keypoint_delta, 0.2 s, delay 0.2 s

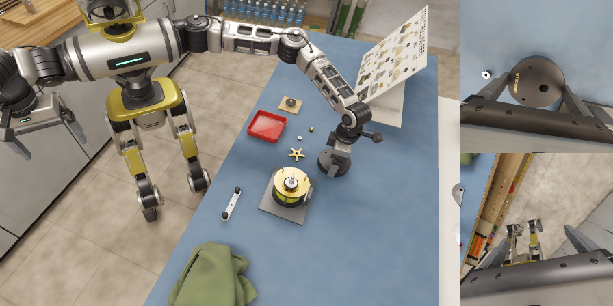R -408 485 397, 0 100 0, -93 0 -36, 110. L 332 757 541, 0 100 0, -40 0 -92, 103. Base. Camera 793, -2 79 61, 100 2 0

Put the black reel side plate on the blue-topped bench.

R500500500 L500515500503499506498500495 B500500500
